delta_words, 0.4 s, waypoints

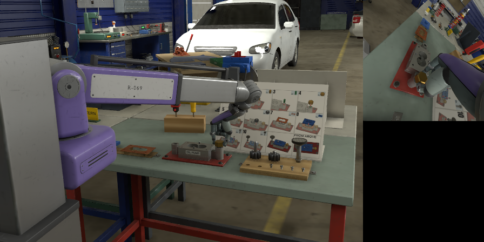R 133 488 1454, 0 100 -1, -82 0 57, 10, tips 14 30 122, 15 73 123, 6 36 87, -9 31 78, -18 32 70. Base. Camera 563, -1 27 96, 100 3 0

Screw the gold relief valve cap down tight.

R left 2 near 1 cw 56 close 10t503519493i501481497m500497493r500498494l503500493 B500500500
